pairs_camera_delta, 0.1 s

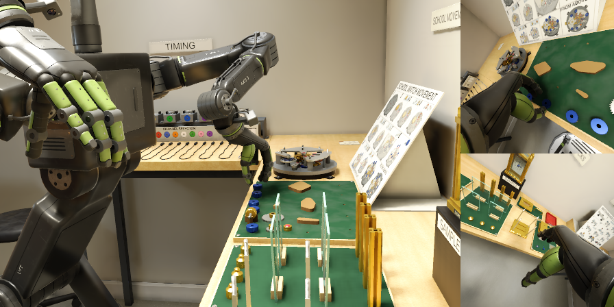R -174 -4 480, 5 97 22, 93 3 -36, 96, tips 15 -12 123, 21 106 124, 4 106 125, -13 107 122, -28 104 102. L 66 62 1077, 5 97 22, -76 18 -62, 30, tips 15 -24 124, 24 -69 126, 6 -69 126, -10 -40 66, -22 -39 60. Base. Camera 344, -5 -98 -21

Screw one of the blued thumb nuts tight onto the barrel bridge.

R: position x=+0 y=-1 z=+1 | L: position x=-1 y=+8 z=+1 rotation rx=-0.3 ry=+0.1 rz=+0.2 grip=-1 thumb thumb_x=+0 thumb_y=+0 thumb_z=+0 index index_x=+0 index_y=+0 index_z=+0 middle middle_x=+0 middle_y=-1 middle_z=+0 ring ring_x=+0 ring_y=+0 ring_z=-1 little little_x=+0 little_y=+0 little_z=+0 | base forward=+0 left=+0 turn_left=+0.0
